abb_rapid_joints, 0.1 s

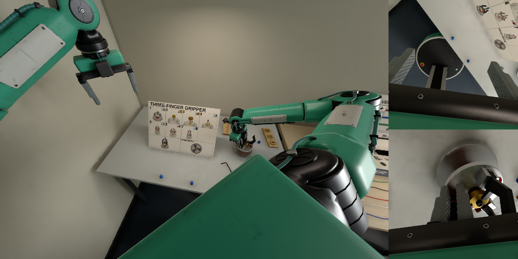R joints 40 87 -71 114 -109 80 19, 352 -534 76, -22 -18 -96, 24 -96 12, 10. L joints 95 5 -66 79 91 -115 75, 579 -50 469, 0 0 -100, 0 -100 0, 110. Torso joints 716. Base. Camera 121 -48 706, 56 -39 -73, -57 -82 0
T_ROB_R: MoveAbsJ [40.1,86.7,-70.8,114.4,-108.7,79.6,18.9], vmax, fine, tool0;
T_ROB_R: g_MoveTo 10.4;
T_ROB_L: MoveAbsJ [95.4,5.4,-65.8,78.9,90.7,-115.3,74.8], vmax, fine, tool0;
T_ROB_L: g_MoveTo 110.0;
Set_torso [715.6];
Set_base [0.0,0.0,0.0];

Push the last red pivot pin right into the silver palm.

T_ROB_R: MoveAbsJ [40.0,86.8,-71.0,114.4,-108.8,79.3,18.6], vmax, fine, tool0;
T_ROB_R: g_MoveTo 0.0;
Set_base [0.0,0.2,0.0];
